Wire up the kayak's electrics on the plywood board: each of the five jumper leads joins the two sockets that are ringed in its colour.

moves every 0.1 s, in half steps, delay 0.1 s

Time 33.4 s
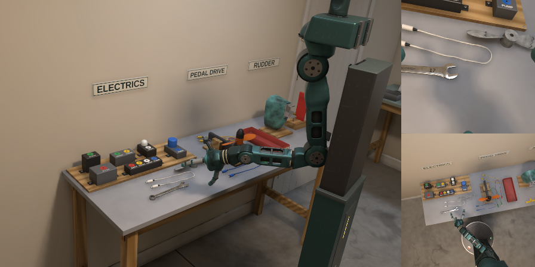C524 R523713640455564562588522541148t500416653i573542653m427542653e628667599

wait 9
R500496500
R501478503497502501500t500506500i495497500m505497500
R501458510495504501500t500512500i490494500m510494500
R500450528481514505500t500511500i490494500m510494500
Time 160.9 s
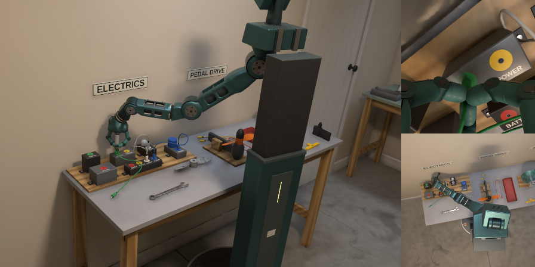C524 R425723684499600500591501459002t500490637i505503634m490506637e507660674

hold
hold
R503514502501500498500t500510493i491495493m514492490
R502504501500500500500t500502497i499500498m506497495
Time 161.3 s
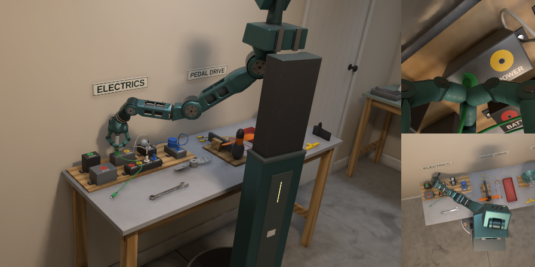C524 R425723684498600500591501459002t500490637i506503634m490506637e507660674

R500502500t500493499i509505501m496502498
Rt500490500i512507503m493504500
Rt500489501i512507503m492505501
R500494500t500494501i506504502m492504502
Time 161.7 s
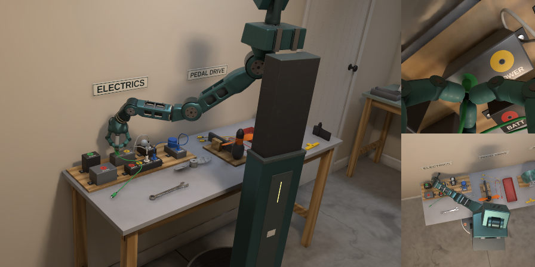C524 R425723684498600500591501459012t500485636i512507635m487507635e508661674

R500482500t500498500
R501468498m497502500
R502450497t500501500
R501434494499502502500
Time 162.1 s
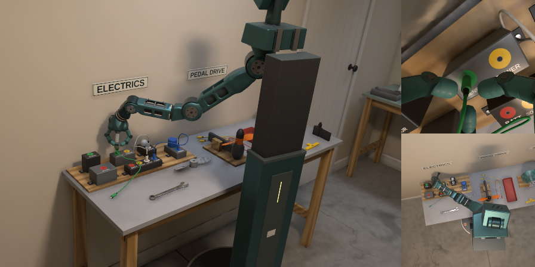C524 R425720684498600500591502459026t500479636i518510637m480511637e508661674

R507426488498518511500m501499500
R515430479497534521500m503499500
R520444470495542532500
R521458461491546539500
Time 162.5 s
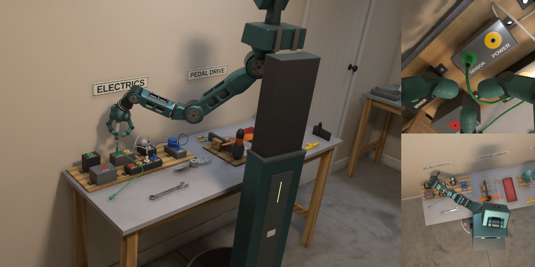C524 R426705681490599499585508448025t500480637i518510637m481511637e512665672

R525470454485546540500
R527474451485542537500
R526480453486534531500
R520486458487524525500
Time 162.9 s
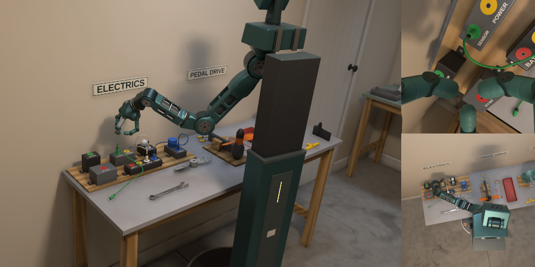C524 R431697672461592498558523422024t500480637i518510637m482510637e524675666

R511494474494512515500
hold
hold
hold
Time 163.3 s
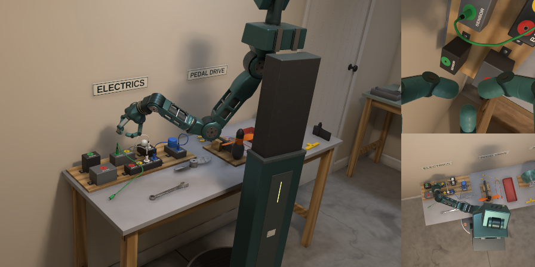C524 R433694666449586499546526415024t500480637i518510637m482510637e529678663

hold
hold
B497500503
B489500512
